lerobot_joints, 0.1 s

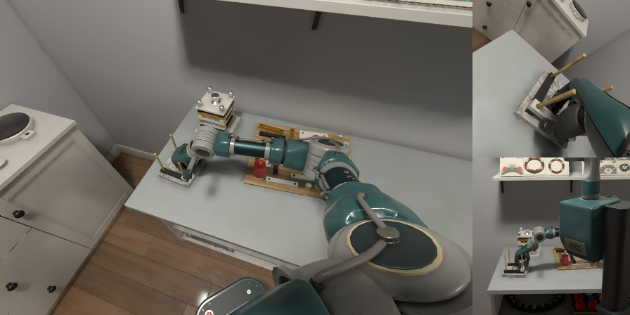R joints 47 38 -67 95 48 -52 8, 557 -49 51, 4 -7 -100, 70 71 -2, 13, tips 15 32 124, 21 61 127, 5 60 125, -10 40 66, -21 39 60. Torso joints 761. Base. Head -26 54. Camera 120 -35 673, 53 -26 -81, -44 -90 0
{"j1.pos": 47.2, "j2.pos": 37.6, "j3.pos": -67.0, "j4.pos": 95.2, "j5.pos": 47.5, "j6.pos": -52.1, "j7.pos": 8.0, "grip.pos": 14, "thumb_x.pos": 15.0, "thumb_y.pos": 32.2, "thumb_z.pos": 124.0, "index_x.pos": 20.7, "index_y.pos": 60.5, "index_z.pos": 127.4, "middle_x.pos": 4.5, "middle_y.pos": 59.8, "middle_z.pos": 124.9, "ring_x.pos": -9.7, "ring_y.pos": 39.9, "ring_z.pos": 65.9, "little_x.pos": -21.2, "little_y.pos": 38.8, "little_z.pos": 60.0, "t1.pos": 760.7, "forward.pos": 0.0, "left.pos": 0.0, "turn_left.pos": 0.0, "pan.pos": -26.3, "tilt.pos": 53.6}

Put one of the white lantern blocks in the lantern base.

{"j1.pos": 47.1, "j2.pos": 37.6, "j3.pos": -67.2, "j4.pos": 95.1, "j5.pos": 47.5, "j6.pos": -52.1, "j7.pos": 8.0, "grip.pos": 0, "thumb_x.pos": 15.0, "thumb_y.pos": 33.2, "thumb_z.pos": 124.0, "index_x.pos": 20.7, "index_y.pos": 61.5, "index_z.pos": 127.4, "middle_x.pos": 4.5, "middle_y.pos": 59.8, "middle_z.pos": 125.9, "ring_x.pos": -10.1, "ring_y.pos": 40.1, "ring_z.pos": 65.9, "little_x.pos": -20.9, "little_y.pos": 38.8, "little_z.pos": 60.2, "t1.pos": 760.6, "forward.pos": 0.1, "left.pos": 0.1, "turn_left.pos": 0.0, "pan.pos": -26.3, "tilt.pos": 53.6}
